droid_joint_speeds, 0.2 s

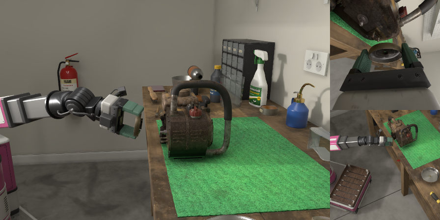R joints -11 102 50 102 25 -31 80, 763 205 116, 88 40 -27, 35 -14 93, 75. Camera 1349 -370 387, -61 74 -28, 77 64 0

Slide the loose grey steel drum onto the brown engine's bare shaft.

[-0.20, -0.14, -0.022, -0.024, 0.02, 0.53, 0.58, 0.31]
